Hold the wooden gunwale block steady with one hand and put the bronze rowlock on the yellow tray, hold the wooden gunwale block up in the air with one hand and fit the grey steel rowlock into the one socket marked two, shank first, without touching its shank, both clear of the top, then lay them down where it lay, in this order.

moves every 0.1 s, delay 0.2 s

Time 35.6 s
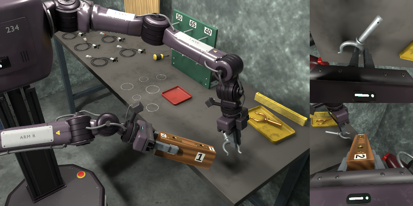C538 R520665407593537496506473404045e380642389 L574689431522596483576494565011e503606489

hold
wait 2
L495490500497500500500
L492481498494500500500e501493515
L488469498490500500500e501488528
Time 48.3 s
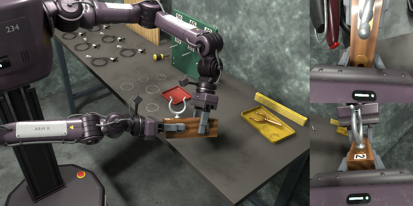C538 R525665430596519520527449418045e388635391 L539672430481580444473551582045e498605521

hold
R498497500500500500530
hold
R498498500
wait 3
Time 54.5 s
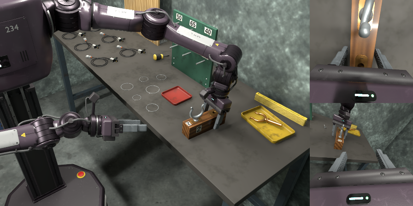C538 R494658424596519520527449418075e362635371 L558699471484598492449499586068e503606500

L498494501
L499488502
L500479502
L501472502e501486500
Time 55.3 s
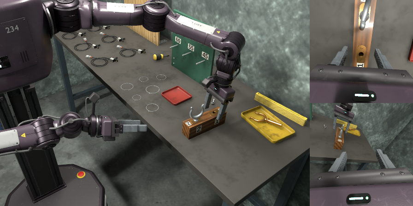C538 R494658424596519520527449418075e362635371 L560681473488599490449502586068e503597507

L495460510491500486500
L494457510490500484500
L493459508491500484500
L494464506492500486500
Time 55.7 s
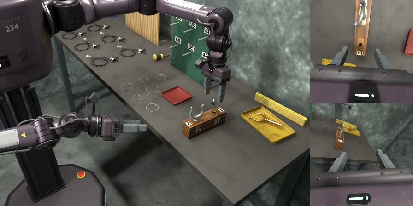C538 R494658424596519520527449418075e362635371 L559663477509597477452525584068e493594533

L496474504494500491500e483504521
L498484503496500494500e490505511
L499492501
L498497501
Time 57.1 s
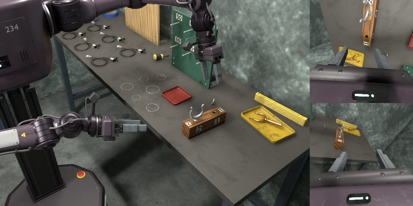C538 R494658424596519520527449418075e362635371 L558653479522593469457537582068e484595545

hold
hold
hold
hold
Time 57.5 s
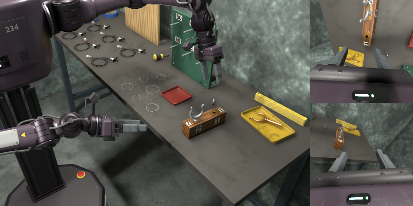C538 R494658424596519520527449418075e362635371 L558653479522593469457537582068e484595545

hold
hold
hold
hold
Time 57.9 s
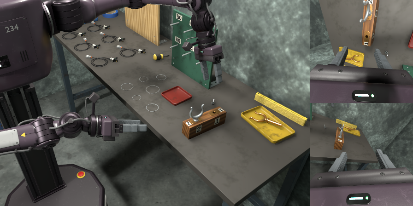C538 R494658424596519520527449418075e362635371 L558653479522593469457537582068e484595545

done
